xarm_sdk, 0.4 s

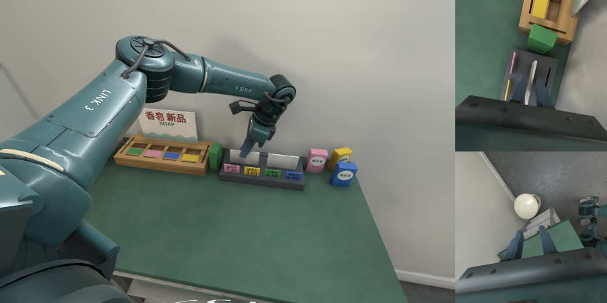R 445 -263 184, 20 -8 -98, -98 3 -20, 32. L 548 240 80, -12 33 -94, 94 35 0, 20. Base. Head 30 40. Camera 103 42 484, 66 38 -64, 50 -87 0
right.set_servo_cartesian([445.4, -263.0, 184.3, -168.5, -4.3, -92.4])
right.set_gripper_position(250)
left.set_servo_cartesian([547.6, 240.0, 79.7, 179.9, -20.6, 110.5])
left.set_gripper_position(155)
base.move(0.0, 0.0, 0.0)
head.move(29.9, 40.1)

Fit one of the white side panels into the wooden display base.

right.set_servo_cartesian([445.6, -263.0, 184.4, -168.5, -4.3, -92.4])
left.set_servo_cartesian([548.3, 238.9, 70.4, 179.8, -20.5, 110.5])
left.set_gripper_position(116)
